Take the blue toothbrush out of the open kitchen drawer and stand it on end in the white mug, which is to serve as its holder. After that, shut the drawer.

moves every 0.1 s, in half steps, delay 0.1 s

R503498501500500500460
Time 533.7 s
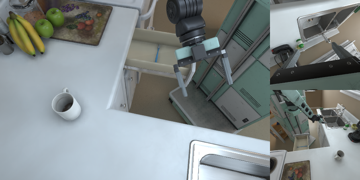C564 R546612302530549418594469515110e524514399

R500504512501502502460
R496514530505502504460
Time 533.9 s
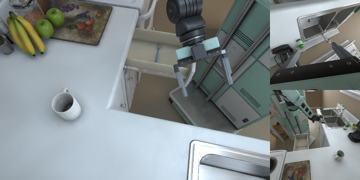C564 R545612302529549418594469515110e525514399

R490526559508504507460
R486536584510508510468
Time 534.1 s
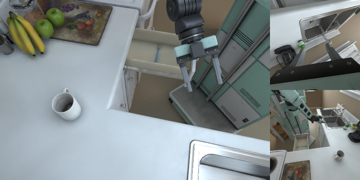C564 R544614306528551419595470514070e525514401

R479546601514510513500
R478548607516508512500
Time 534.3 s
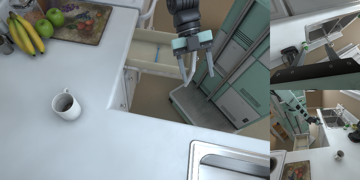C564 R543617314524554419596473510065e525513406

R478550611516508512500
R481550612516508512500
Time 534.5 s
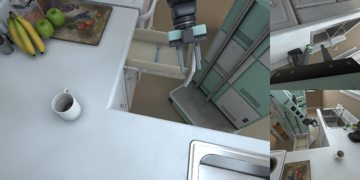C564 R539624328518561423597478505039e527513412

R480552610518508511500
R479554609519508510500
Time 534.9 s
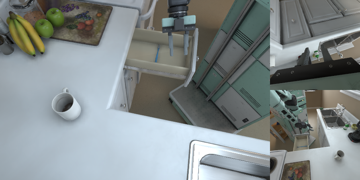C564 R534636352508571430599486496039e529515424

R481570600518508508500
R481576596520508507500
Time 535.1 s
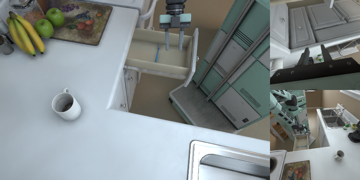C564 R532643363503576435599489492039e530517429

R482584591519508505500
R484588585519508505500
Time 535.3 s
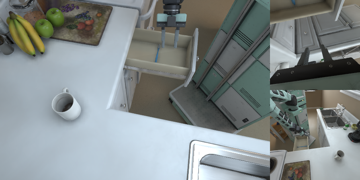C564 R530652373500580440599492489039e529522434

R485594580519506505500
R488598571518506504500
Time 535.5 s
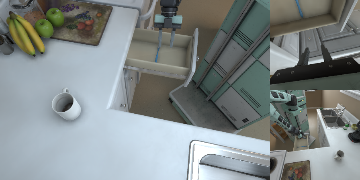C564 R528662382497584445599495486039e528529436

R490600563518506504500
R492600555517506502500
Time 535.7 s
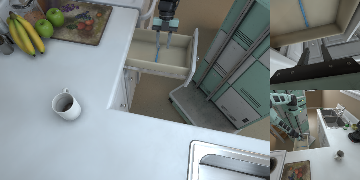C564 R526673390495587451599497483039e525536437

R492590543515504503500e475574477
R494574531513504502500
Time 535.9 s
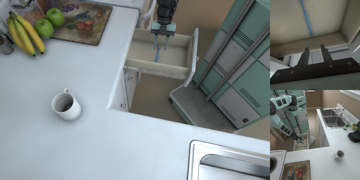C564 R525684395493590456598498482039e522545434

R497556520510504501500
R500538512
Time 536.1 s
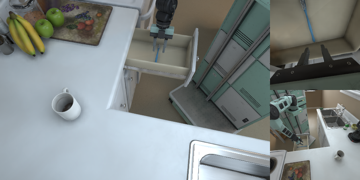C564 R525691398492591460598499480039e520552433

R501520506504500500500
hold
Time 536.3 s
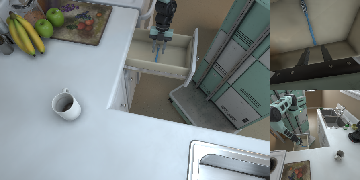C564 R524695400492592461598500480039e519556431

hold
R502498499
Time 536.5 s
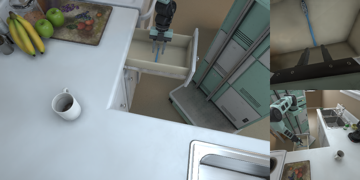C564 R524695400492592462598500480039e519557430

hold
hold
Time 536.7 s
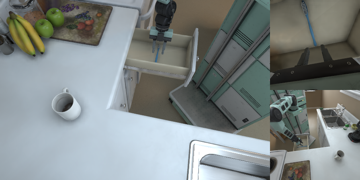C564 R524695400492592462598500480039e519557430

hold
R503496498
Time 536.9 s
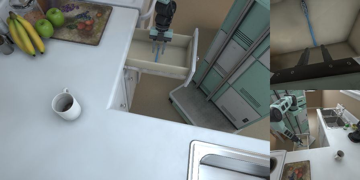C564 R524695400492592462598500480039e519557430

hold
hold
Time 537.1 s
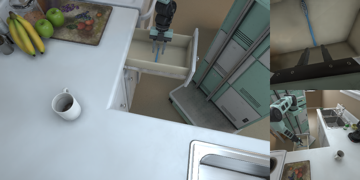C564 R524695400492592462598500480039e519557430

R503500501
R503514514
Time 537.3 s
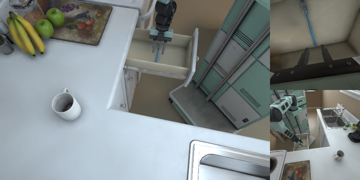C564 R524695400492592462598500480039e519557430

R507530528503502501500
R509548536504502500500
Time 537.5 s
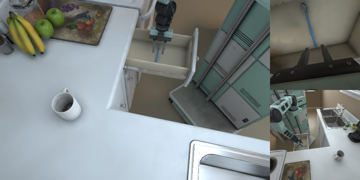C564 R525697402492592462598500480039e519558431

R507558533
R506556522503500501500e511552519
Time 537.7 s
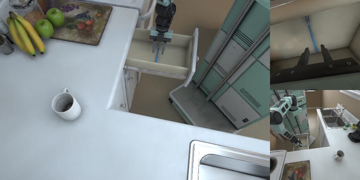C564 R525703405492593464598500479039e520562432

R503544510e508542509
R501526502e503524501
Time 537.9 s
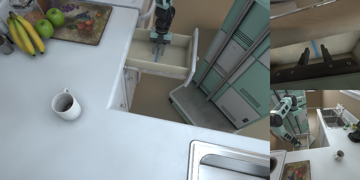C564 R526709407492593464598500479039e521569435

R503514501e502514499
R502508499e501510497
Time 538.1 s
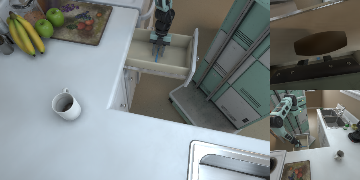C564 R526712408492593464598500479039e522572435

R502506499e500508496
R500504500
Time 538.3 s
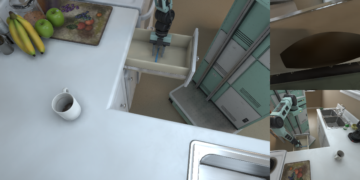C564 R526713407492593464598500479039e522573435

hold
hold
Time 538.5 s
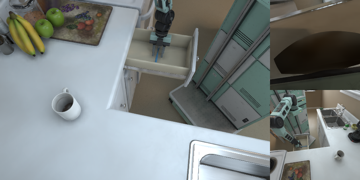C564 R526713407492593464598500479040e522573435

R500502500502500499461
hold
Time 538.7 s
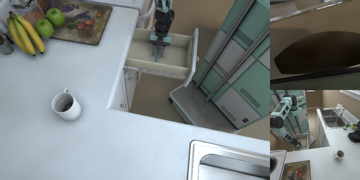C564 R526713407492593464598500479040e522573435

hold
hold
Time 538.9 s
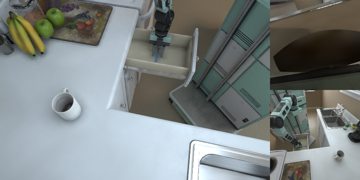C564 R526713408493593465598500479032e522573435

hold
hold
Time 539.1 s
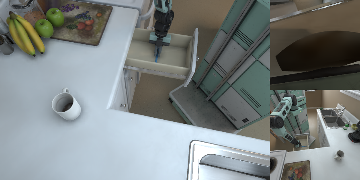C564 R525713408493593465598500479011e522573434

R503490498
R505468497
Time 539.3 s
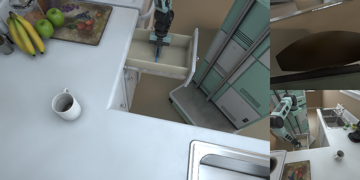C564 R525713408493593465598500479011e522573434

R503436498
R503408498
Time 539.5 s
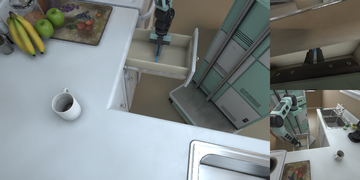C564 R526708408493593465598500479011e521571434

R501388497498500501500e505392509
R499382494497498502500e517384518
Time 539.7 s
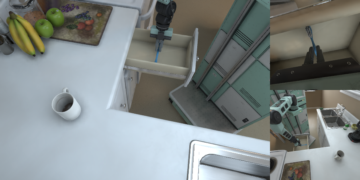C564 R526698408492593465598500479011e520561433

R488382484492494509500e527390524
R474388466481484520500e535410529
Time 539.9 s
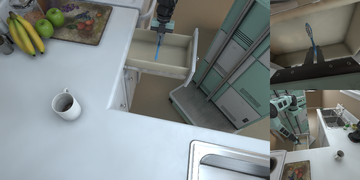C564 R525685407491593464598501480011e521549434

R461396451477478532500e534428527
R451406443476476539500
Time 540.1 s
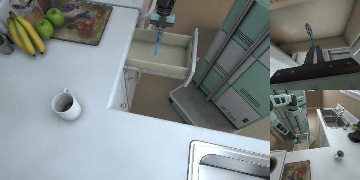C564 R521674403486589456599509486011e525539437

R445412435482476545500
R438416432489476550500
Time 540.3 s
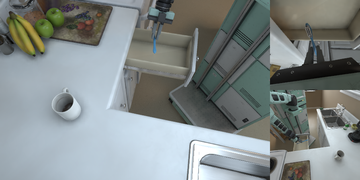C564 R516664396477582448597523494011e527532438

R435418431497478552500
R433420430505480550500
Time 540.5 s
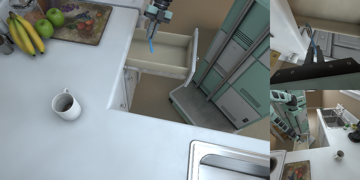C564 R509655389467575443591541501011e528528435

R429424428514482549500
R430430425520484548500
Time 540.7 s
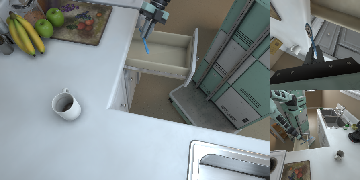C564 R501647382458570443582556509011e527522429

R428432426526486545500e495452395
R428434426529486543500e502454391
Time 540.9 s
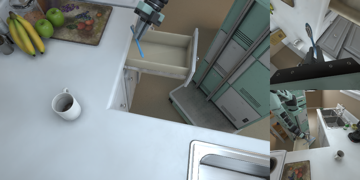C564 R493640374449567445570569519011e526517418

R426438427534488540500e511454381
R425442425538488538500
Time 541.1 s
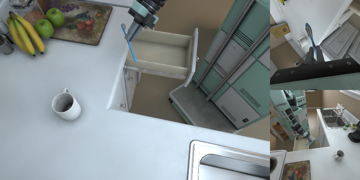C564 R485633366442564450558576530011e526512407

R434450429535490533500
R452464449527494524500
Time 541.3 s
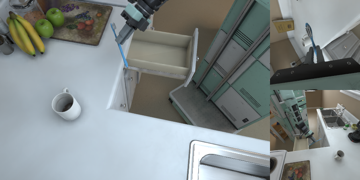C564 R477627358435562456545578543011e528507394

R462474462523496517500
R468480468521496513500e521494419
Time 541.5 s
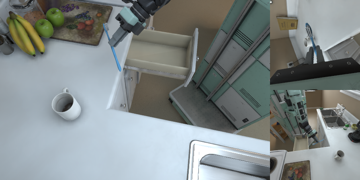C564 R473624353431561460539577551011e531505383

R467482466521496513500e531502381
R466484464521496513500e546514350
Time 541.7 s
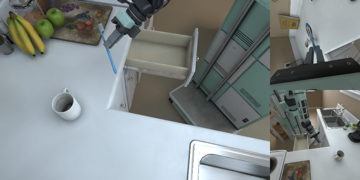C564 R469622349429561464534574558011e533504376

R468484463521496513500e556528344
R466482464521496513500e560538358
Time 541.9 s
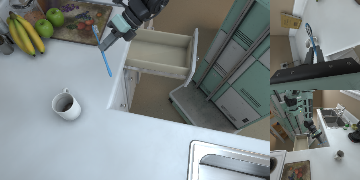C564 R465621345427560467529571564011e537506360

R464480465523498512500e561546376
R453482453530496513500e564560378
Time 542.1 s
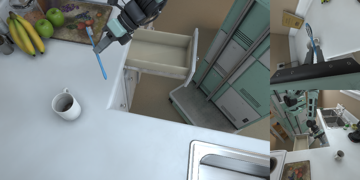C564 R461619341425559470525567570011e543509345

R436480435541494516500e566578382
R422482420551492517500e562594394
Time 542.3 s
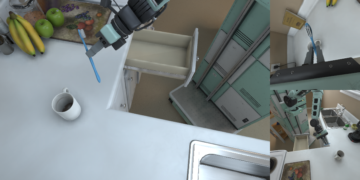C564 R455617336423559476520559578011e550515333

R421486418554494513500e545602417
R424490419553494509500e518588451
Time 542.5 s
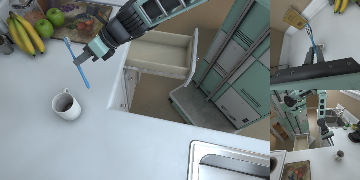C564 R446616327420558484515544589011e556524322

R426496422552494507500e482562489
R432498437544494505500
